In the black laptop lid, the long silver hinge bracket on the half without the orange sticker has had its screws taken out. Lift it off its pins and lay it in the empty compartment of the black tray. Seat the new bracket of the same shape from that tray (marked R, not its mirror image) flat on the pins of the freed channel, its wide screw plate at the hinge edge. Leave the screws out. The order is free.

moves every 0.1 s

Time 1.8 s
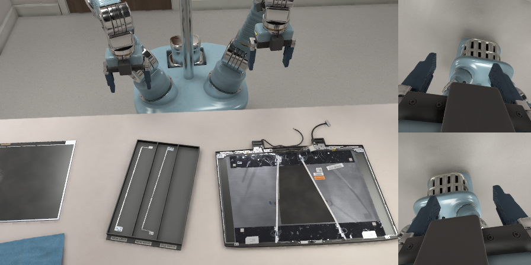C551 R446687440500600500401500489094e420658510 L546677451500600500401500489094e555659519

R500499501 L500499501
R500497501 L500497501
R500491501e500493499 L500491501e500493499
R500483501e500484500 L500483501e500484500
R500475501e501478499 L500475501e499478499
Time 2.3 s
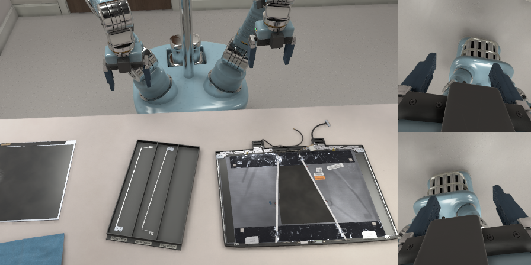C551 R446684440500600500401500489094e420655509 L546675451500600500401500489094e555656519

R500471501e503478498 L500471501e496477497
R500471500e502477498 L500471500e496477498
R500474501e501477499 L500474501e499477499
R500476501e500477500 L500476501e501477500
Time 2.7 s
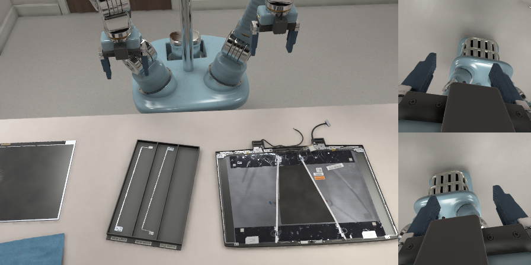C551 R446673440500600500401500489094e421646509 L547664451500600500401500489094e554647518

R500480501e499477501 L500480501e504478500
R500486501e498481502 L500486501e504481502
L500494501
hold
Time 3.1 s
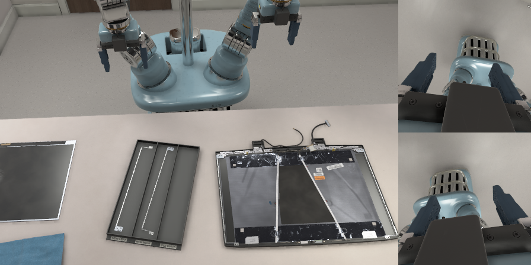C551 R446667440500600500401500489094e420638510 L547657451500600500401500489094e555639519

hold
hold
hold
L498499517499500500496
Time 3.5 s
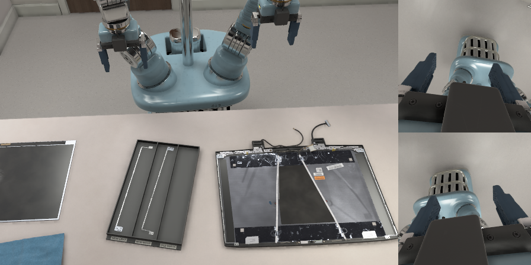C551 R446667440500600500401500489094e420638510 L546657452500600500401500489094e555639519

L495499534498501500500
L493499549497501500500
L491499553497501500500
L491500551496502500500
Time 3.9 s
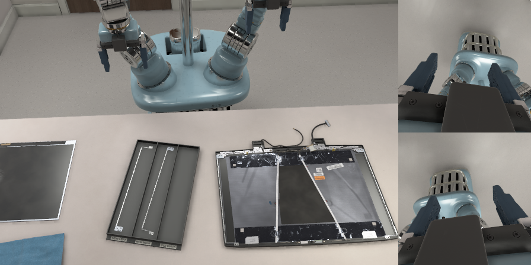C551 R446667440500600500401500489094e420638510 L544658471500600495400500490090e563638537

L491500545496502500500
L492500535497501500500
L493499525497501500500
L495500512497502500500
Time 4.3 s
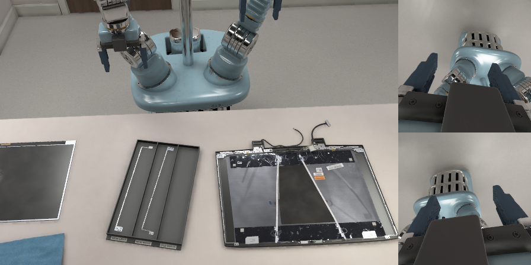C551 R446667440500600500401500489094e420638509 L541658484501599490400500493090e569641551

L496500501497502500500
L496500490497502500500
L497500481496501500500
L498500472496501500500
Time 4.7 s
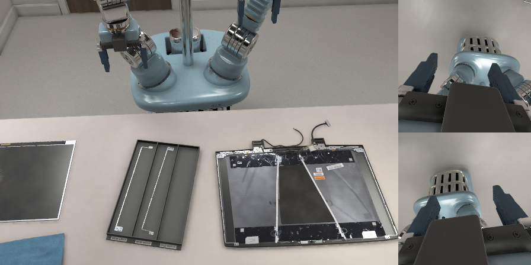C551 R446667440500600500401500489094e420638510 L540659478500599485400500495090e569641551

L499500466496502500500
L499500460496502500500
L499500456495501500500
L499500451495501499500
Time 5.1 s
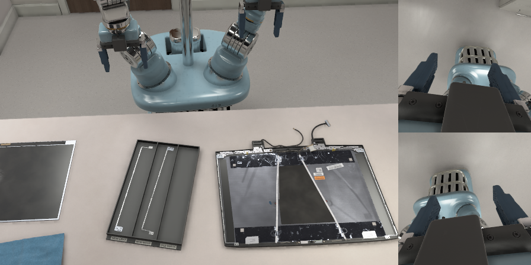C551 R446667440500600500401500489094e420638510 L539660461500598480400499497090e564639541

L499500448495502499500
L499500446495502500500
L499501445495501500500
L499501444495501500500
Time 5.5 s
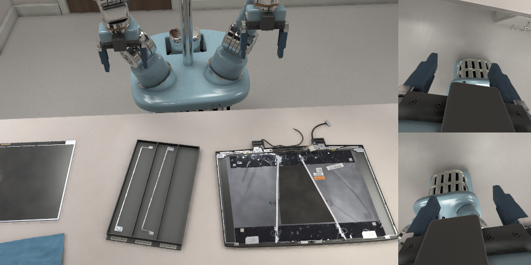C551 R446667440500600500401500489094e420638510 L538660439500597474400500499090e557638526

L498501445495502500500
L497501447495502500500
L496501450495502500500
L496501453494502500500
